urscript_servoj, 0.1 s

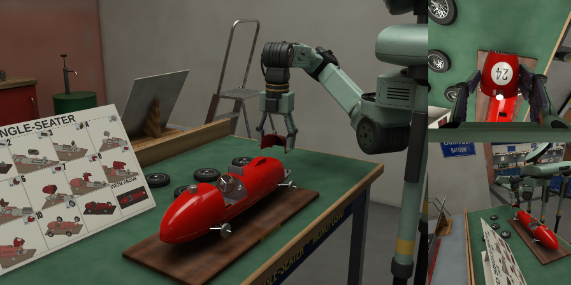R joints 37 113 -59 129 127 -98 2, 467 178 143, 1 -1 -100, -99 -15 -1, 74. Torso joints 608. Base. Camera -127 1238 508, 58 -76 -29, -80 -61 -1
servoj([0.6542, 1.9761, -1.0318, 2.2548, 2.2152, -1.7022, 0.0320])
rq_move(98)
set_torso([0.608])
set_base([0.000, 0.000, 0.0000])

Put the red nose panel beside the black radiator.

servoj([0.5093, 1.9747, -1.0190, 2.2191, 2.2242, -1.7258, 0.1681])
rq_move(121)
set_torso([0.607])
set_base([0.000, 0.000, 0.0001])
